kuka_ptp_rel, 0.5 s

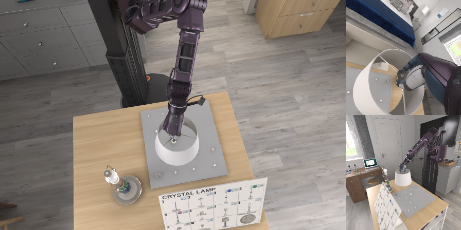R joints 136 17 113 106 -140 -13 9, 273 -591 359, 0 0 -100, -16 -99 0, 9, tips 13 23 104, 13 54 104, 6 37 55, -8 34 50, -18 34 45. Torso joints 724. Base. Camera 324 -924 1248, -8 42 -91, 99 12 -3

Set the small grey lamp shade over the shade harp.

PTP_REL {A1 7.64, A2 3.33, A3 -16.55, A4 -11.32, A5 1.99, A6 -15.69, A7 -14.09}
GRIP(0.0)
